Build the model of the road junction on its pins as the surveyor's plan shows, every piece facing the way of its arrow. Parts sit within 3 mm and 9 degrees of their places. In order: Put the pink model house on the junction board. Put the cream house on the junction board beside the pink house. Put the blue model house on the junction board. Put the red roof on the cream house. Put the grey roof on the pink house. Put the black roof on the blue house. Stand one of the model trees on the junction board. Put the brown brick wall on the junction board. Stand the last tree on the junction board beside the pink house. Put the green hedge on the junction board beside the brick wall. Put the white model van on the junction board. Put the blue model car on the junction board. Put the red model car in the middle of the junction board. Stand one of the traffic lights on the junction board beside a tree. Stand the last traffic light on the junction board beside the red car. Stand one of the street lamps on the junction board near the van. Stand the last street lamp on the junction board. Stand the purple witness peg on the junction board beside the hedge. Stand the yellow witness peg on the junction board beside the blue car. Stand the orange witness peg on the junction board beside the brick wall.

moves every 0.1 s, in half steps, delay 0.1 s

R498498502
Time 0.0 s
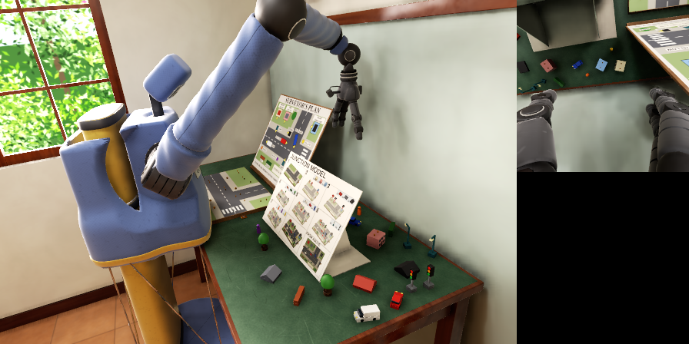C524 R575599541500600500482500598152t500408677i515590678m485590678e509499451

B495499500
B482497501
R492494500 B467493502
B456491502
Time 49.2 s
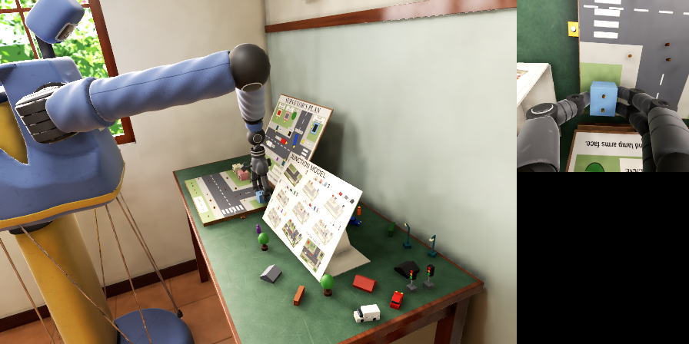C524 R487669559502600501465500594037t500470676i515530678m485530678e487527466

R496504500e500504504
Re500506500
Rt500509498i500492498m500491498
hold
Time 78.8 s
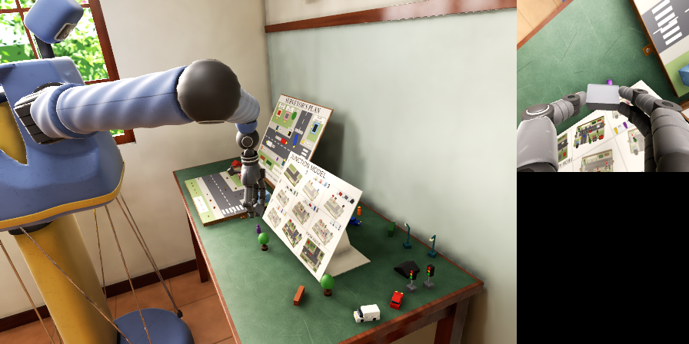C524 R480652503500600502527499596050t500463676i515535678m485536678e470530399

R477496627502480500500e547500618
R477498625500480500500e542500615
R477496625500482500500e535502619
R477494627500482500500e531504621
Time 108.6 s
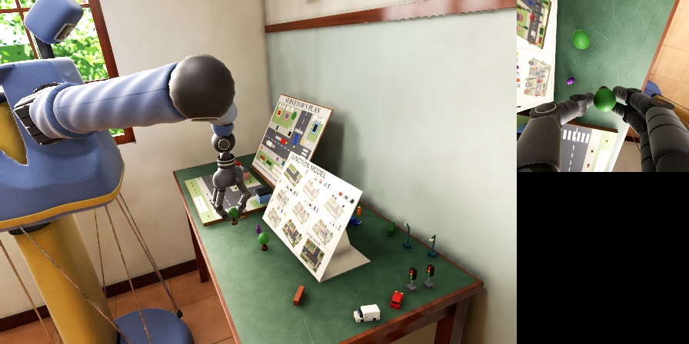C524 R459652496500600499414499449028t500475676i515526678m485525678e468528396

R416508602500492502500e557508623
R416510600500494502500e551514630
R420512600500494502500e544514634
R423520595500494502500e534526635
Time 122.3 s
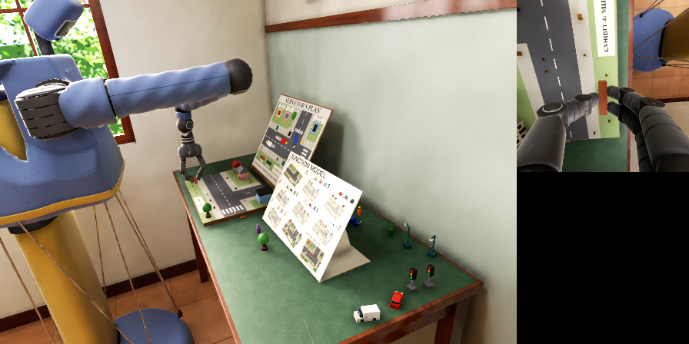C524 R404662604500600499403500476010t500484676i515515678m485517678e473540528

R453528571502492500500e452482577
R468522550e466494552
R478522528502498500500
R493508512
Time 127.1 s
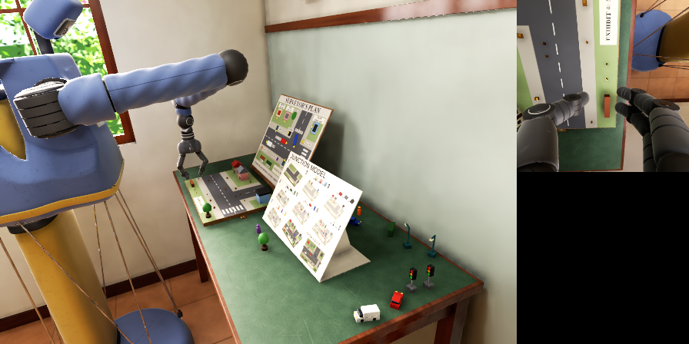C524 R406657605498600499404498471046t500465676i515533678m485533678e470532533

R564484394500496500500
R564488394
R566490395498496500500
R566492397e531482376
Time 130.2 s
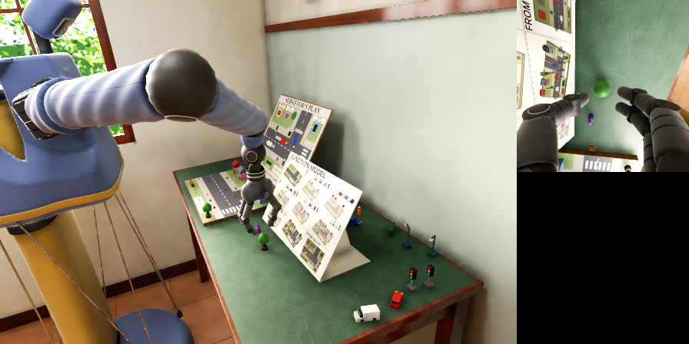C524 R486658478500600500410500457047t500465676i515534678m485534678e461525385

R498496504
hold
hold
R500510498
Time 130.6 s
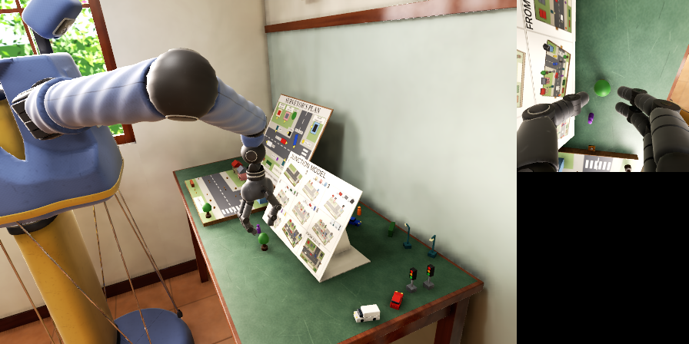C524 R486658479500600500410500457047t500465676i515534678m485534678e462525386

R504524496500502500500
R504540498e501544490
R500550500e502556494
R496548500
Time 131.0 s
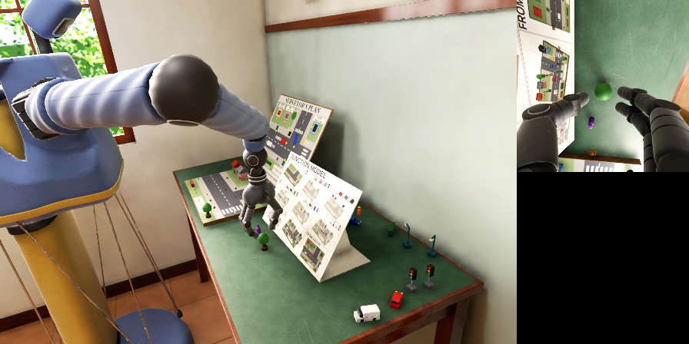C524 R487663478500600500409500458047t500465676i515534678m485534678e462529386

R498532502
R498512502
hold
hold
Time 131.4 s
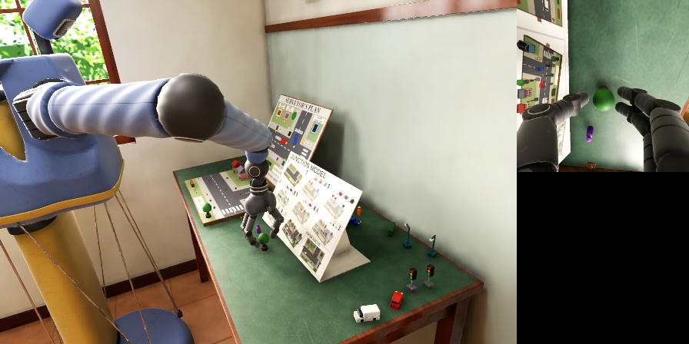C524 R487670478500600500409500458047t500465676i515534678m485534678e463535386

Rt500504500i500496500m500495500
Rt500511500i500489500m500489500
Rt500503499i500497499m500497499
R498498502t500502500i500498500m500497500
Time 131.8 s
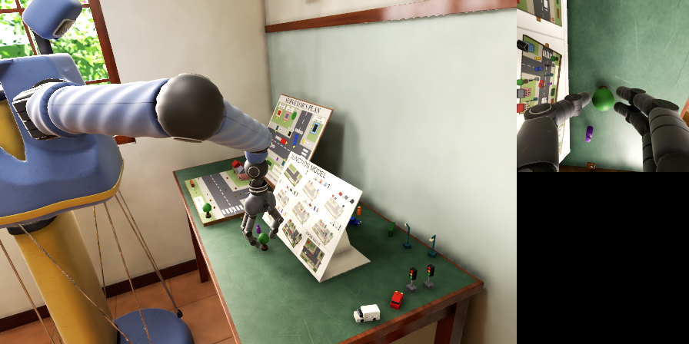C524 R487670478500600500409500458038t500469676i515530678m485529678e463535386

Rt500501500i500499500m500499500
Rt500505500i500496500m500496500
Rt500502500i500497500
Ri500499500m500499500
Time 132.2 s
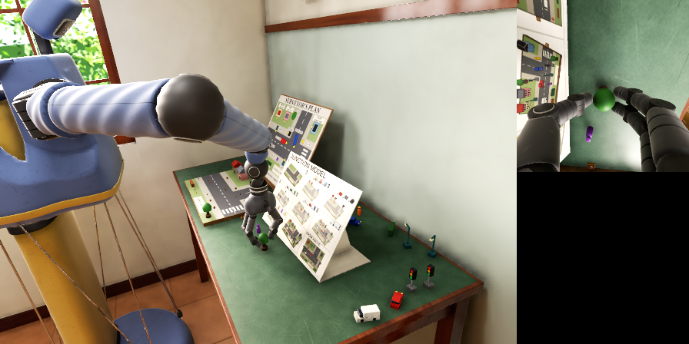C524 R487671478500600500409500458031t500472676i515526678m485526678e463535386

Rt500503499i500498499m500497499
Rt500506498i500496498m500495498
Rt500507498i500495499m500494498
Rt500507498
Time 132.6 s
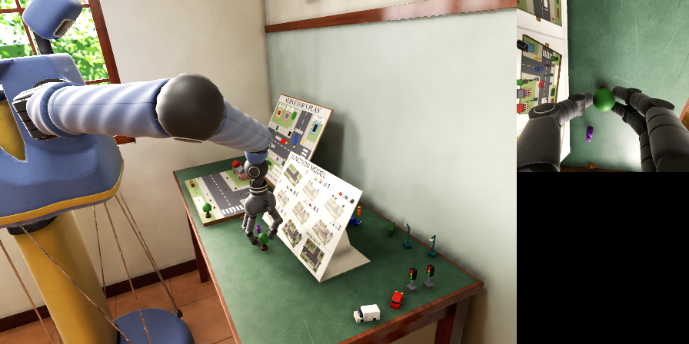C524 R487671478500600500409500458029t500473676i515525677m485525678e463535386

hold
Rt500507498m500494499
Ri500495499
R498494502
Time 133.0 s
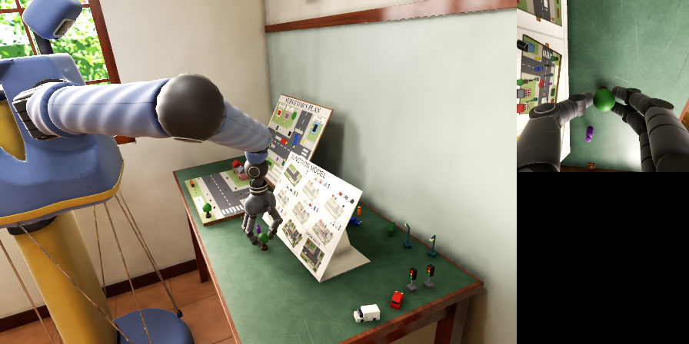C524 R487671478500600500409500458028t500474676i515525678m485525678e463535386

R498482502
R496468506
R493450520
R489440539
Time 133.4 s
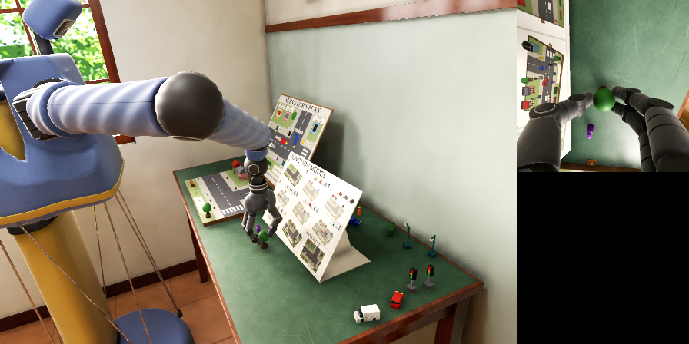C524 R486668479500600500409500458028t500474676i515524678m485524678e463533386

R485442567500502500500e525470542
R479454591500502502500e539472567
R476464612500502502500e549478590
R471472622498502502500e554488606
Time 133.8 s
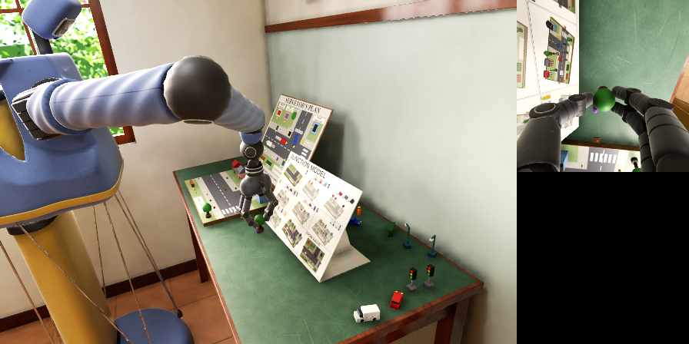C524 R484657491500600501409500459028t500474676i515524678m485524678e468527395

R471480626498504502500e552490612
R469484626e546494614
R469486626500502502500e540498613
R471488626e535502619
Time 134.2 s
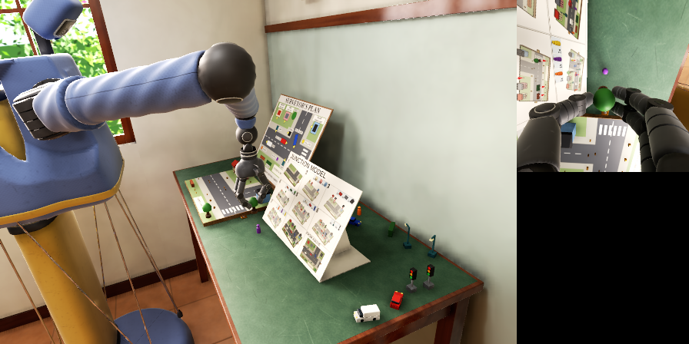C524 R478653517499600499408499461028t500474676i515524678m485524678e479524419

R471492628500502502500e531508621
R473494628500504500500e523506624
R474496628e517508622
R478498629502502500500e511512617
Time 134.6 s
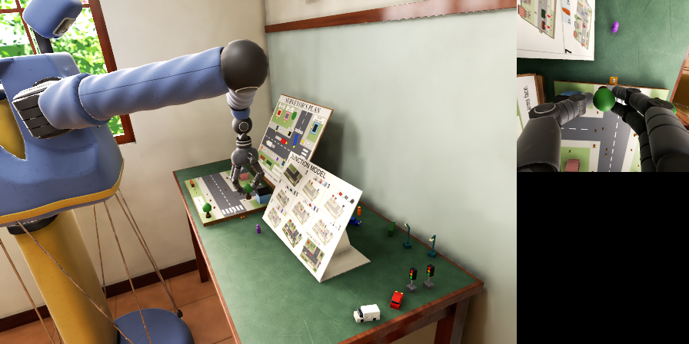C524 R473651543498600499407498462028t500474676i515524678m485524678e485524447

R486498629502502500500e505510621
R491506628
R494508630
R498510630500502498500
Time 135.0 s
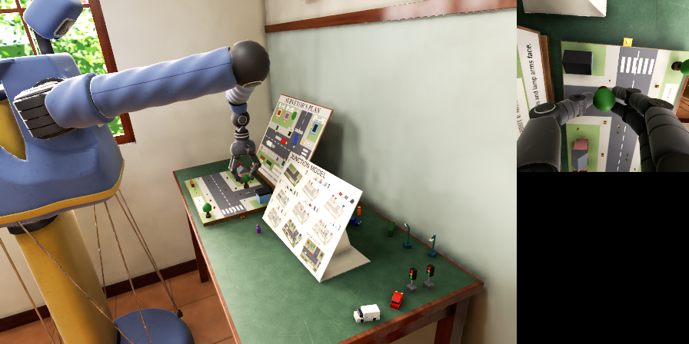C524 R470652574497600499407497464028t500474676i515524678m485524678e486527480

R501514626
R501518618e480522611
R500524602e479522595
R502526582
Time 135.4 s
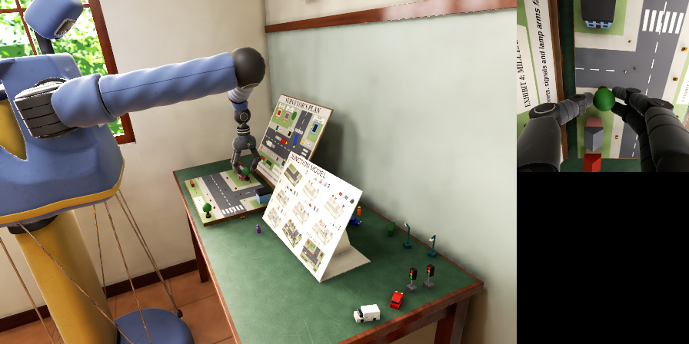C524 R471655597497600498407497465028t500474676i515524678m485524678e483531499

R500526554
R501520534
R501510516
hold
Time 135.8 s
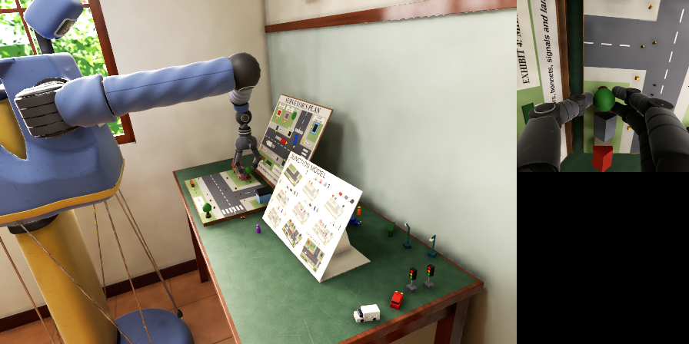C524 R471661610497600498406497465028t500474676i515524678m485524678e480535512

hold
hold
R498498502500500498500
hold
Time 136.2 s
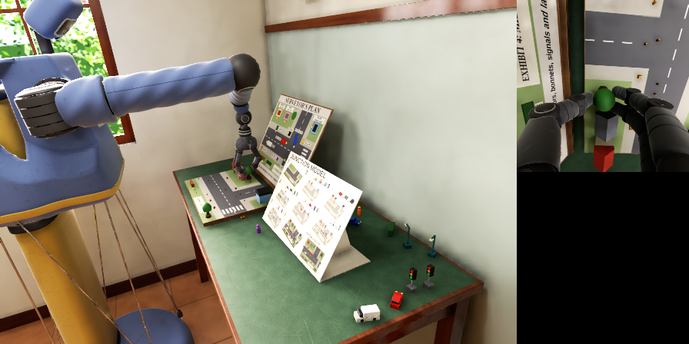C524 R471661611498600499407498465028t500474676i515524678m485524678e480535512

R498500502
R498500500
R498500500
hold
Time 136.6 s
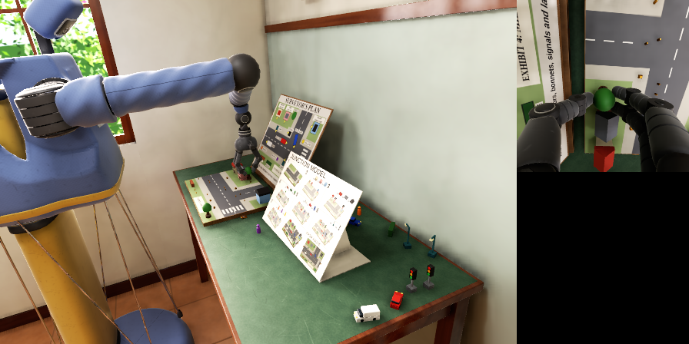C524 R471662611499600499407498465028t500474676i515524678m485524678e480535512

hold
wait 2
R500502500
R504504498500500502500
R506506498
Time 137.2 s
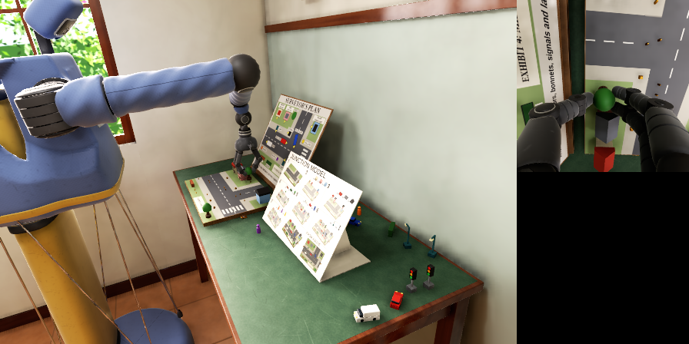C524 R472662611499600499407498465028t500474676i515524678m485524678e480536512

R504504500502500502500
R500504500
R498504500
R496506502
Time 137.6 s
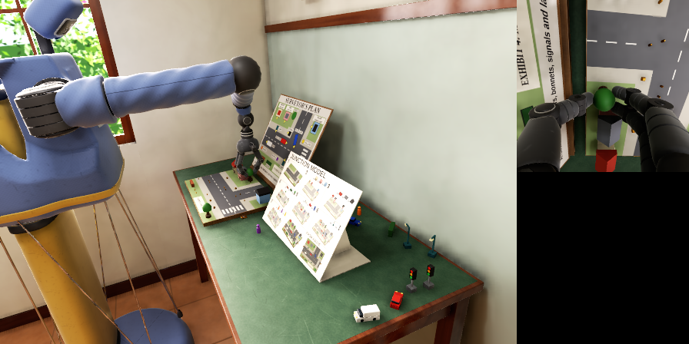C524 R473664610497600500407497464028t500474676i515524678m485524678e480537511

R496506502
R498504502
R498504502
R498506500
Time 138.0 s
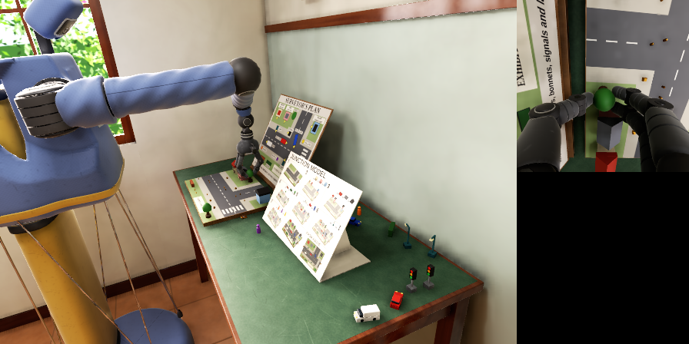C524 R473665610497600499407497464028t500474676i515524678m485524678e480538511

R496508500
R498508502
R498498502
hold
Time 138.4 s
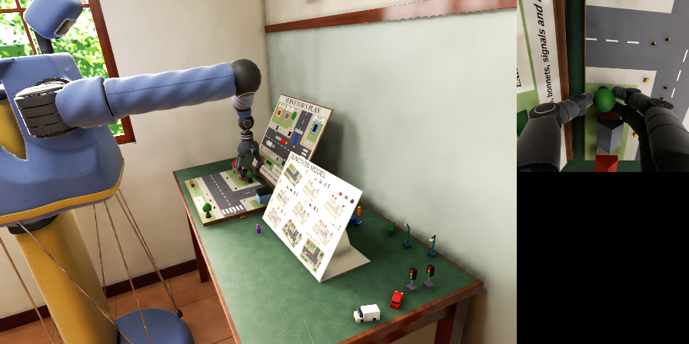C524 R473667610497600499407497464028t500474676i515524678m485524678e480539512

hold
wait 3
Ri500495498
Rt500503499i500498499m500497499
Rt500499500i500501500m500501500
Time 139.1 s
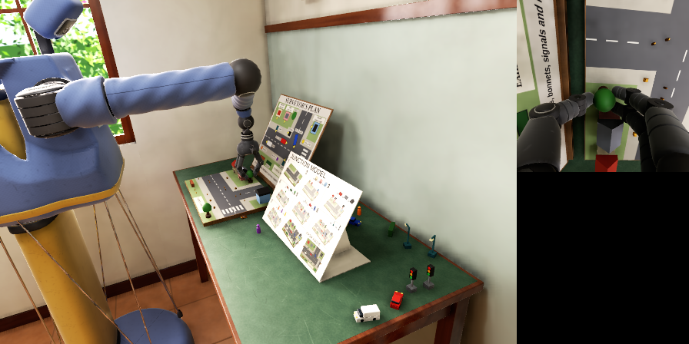C524 R473666610497600500407497464028t500474676i515524678m485524678e480539512

Rt500498500i500502500m500502500
Rt500497500i500503500m500503500
Rt500496500i500504500m500504500
Rt500495500i500505500m500506500
Ri500504500
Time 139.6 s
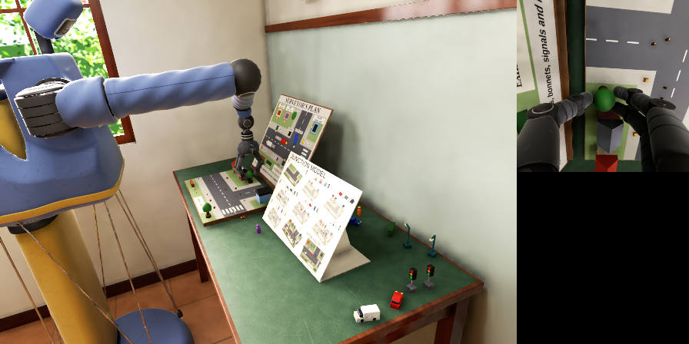C524 R473666610497600500407497464035t500470676i515528678m485527678e480539512

hold
R498488502
R498474502i500501500
R498452500
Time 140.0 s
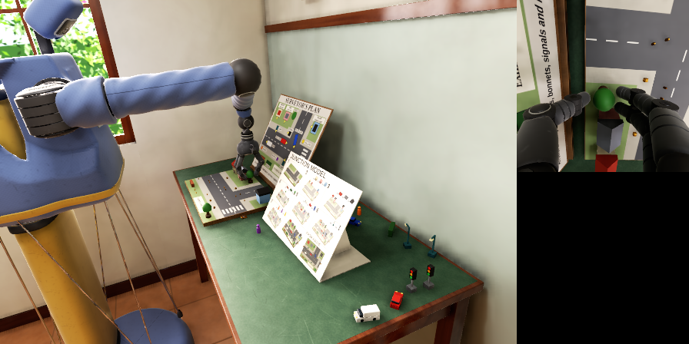C524 R473666610497600500407497464042t500467676i515531678m485532678e480539511

R498430498498502500500e498450496
R509418489498506500500e494420496
R522418480498510500500i500499500m500499500e495420486
R541428461496516502500t500504501i500495500m500494500
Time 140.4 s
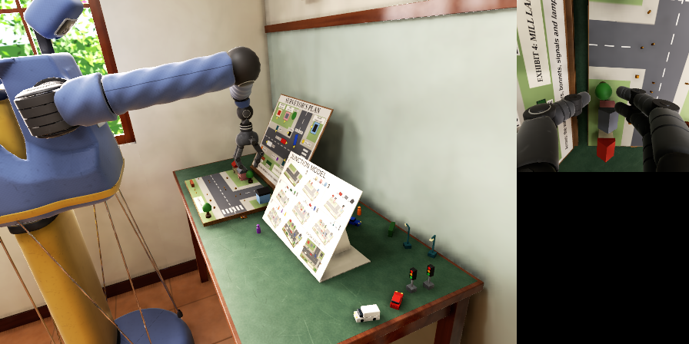C524 R474653609498600499406497466043t500467676i515532678m485532678e480528510

R561436440494522504500e508458448
R576444427494528504500t500504500i500495500m500494500e504442446
R582450422494532502500i500499500m500499500e502444444
R584456420494534502500t500504499i500498500m500497499
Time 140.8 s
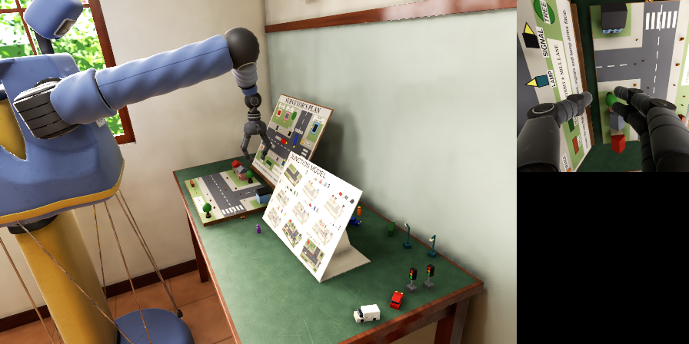C524 R488638596496600497401495484033t500471677i515527678m485526678e481512497

R586460416494534504500t500503500i500497500m500498500e508484442
R588464416494534504500t500502500i500498500m500497500e499464456
R590466416494534504500t500499500i500501500m500501500e497464462
R588468418494532504500t500503499i500498499m500498499e501484464
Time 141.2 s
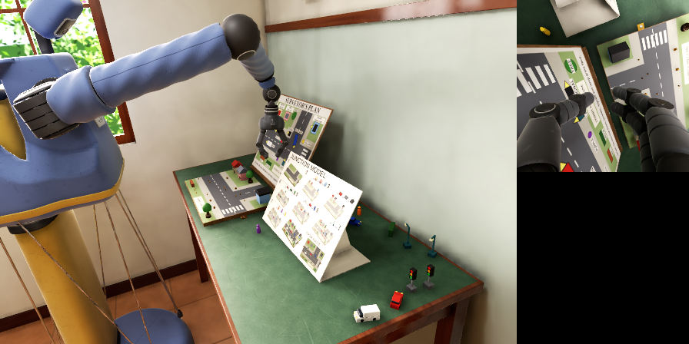C524 R504631580492600495400493506028t500474676i515525678m485524678e482507487

R590472418494530502500t500501500i500499500m500501500e505502464
R592478419496528502500m500500501e506508472
R596482421496528504500m500500501e504510478
R596490421498524502500
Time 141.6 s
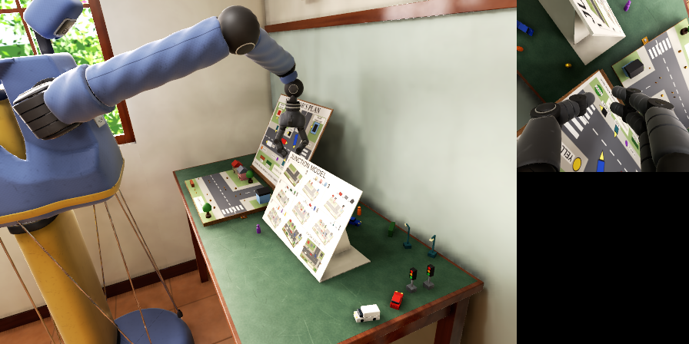C524 R523626563488599494405490528027t500475676i515524678m485524678e482504478

R596502421498518500500
R592514419500514498500
R588524418500510496500
R582532416502508494500
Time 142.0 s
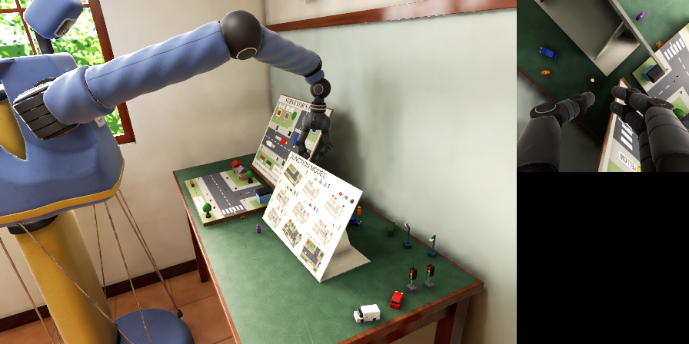C524 R544627545486599496410489542027t500475676i515524678m485524679e483508473

R579540414502506494500e509540481
R579544412503504492500e510546479
R576544415503504490500e512558479
R577548413503504488500e510560473
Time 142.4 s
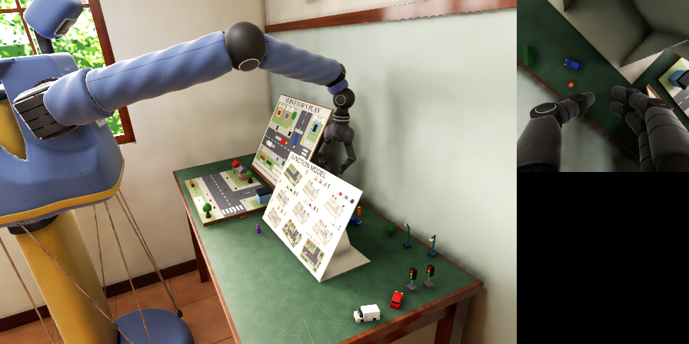C524 R562635527488599498412490546027t500475676i515524678m485524679e485515468

R577550413505504488500e509558483
R572552415505504488500
R572552417505504488500e509580487
R572556419505502488500
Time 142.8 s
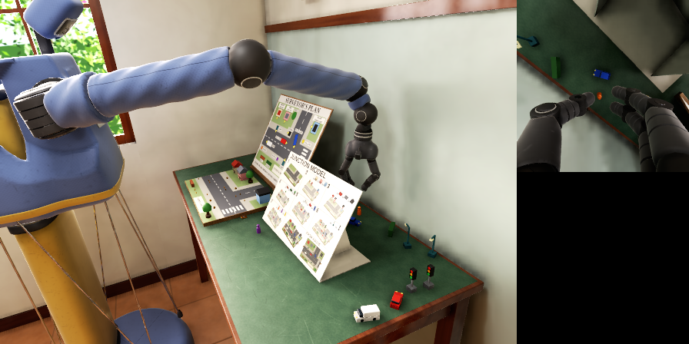C524 R579646509494600502413494549027t500475676i515524678m485524679e487526462

R568562423505502488500
R561560436503500488500
R548556449503500490500
R532544470501500492500
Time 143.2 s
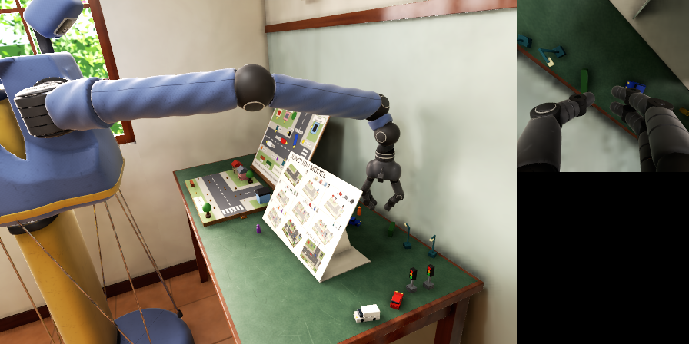C524 R594659492500600505414497550027t500475676i515524678m485524679e488541462

R519534481500500494500
R508518495
hold
hold
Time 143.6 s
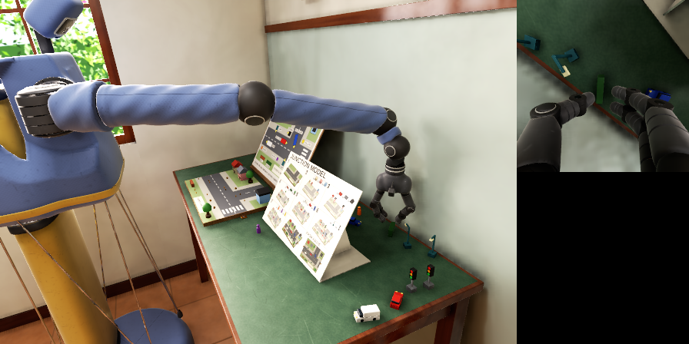C524 R600667487502600506413499550027t500475676i515524678m485524679e488552468

R492496499
hold
hold
hold
R488498499
